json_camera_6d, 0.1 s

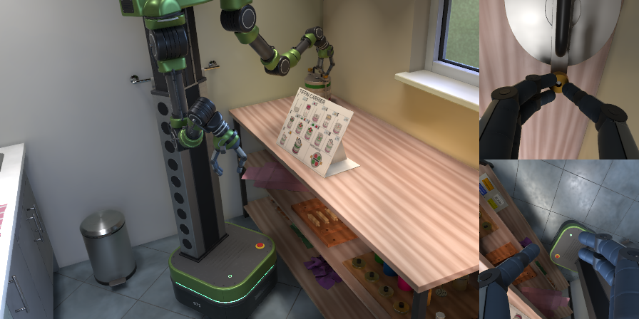R -36 36 1591, 8 89 45, -100 6 6, 48, tips 0 -33 146, 12 32 146, -12 32 147. L 486 -492 2560, 9 89 45, 94 -23 27, 7, tips 0 12 146, 12 -11 146, -12 -11 146. Base. Camera 1762, -9 -89 -45
{"right": {"position": [-0.036, 0.036, 1.591], "rotation": [-0.027, 0.458, -0.889, -0.996, 0.062, 0.062], "gripper": 0.048, "thumb": [0.000, -0.033, 0.146], "index": [0.012, 0.032, 0.146], "middle": [-0.012, 0.032, 0.147]}, "left": {"position": [0.486, -0.492, 2.560], "rotation": [-0.342, -0.400, 0.850, 0.935, -0.231, 0.268], "gripper": 0.007, "thumb": [0.000, 0.012, 0.146], "index": [0.012, -0.011, 0.146], "middle": [-0.012, -0.011, 0.146]}, "base": [0.000, 0.000, 0.000]}

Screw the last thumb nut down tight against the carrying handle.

{"right": {"position": [-0.036, 0.036, 1.591], "rotation": [-0.027, 0.458, -0.889, -0.996, 0.062, 0.062], "gripper": 0.049, "thumb": [0.000, -0.034, 0.146], "index": [0.012, 0.032, 0.147], "middle": [-0.012, 0.032, 0.147]}, "left": {"position": [0.486, -0.486, 2.562], "rotation": [0.154, -0.463, 0.873, 0.984, -0.007, -0.178], "gripper": 0.006, "thumb": [0.000, 0.012, 0.146], "index": [0.012, -0.011, 0.147], "middle": [-0.012, -0.012, 0.147]}, "base": [0.000, 0.000, 0.000]}
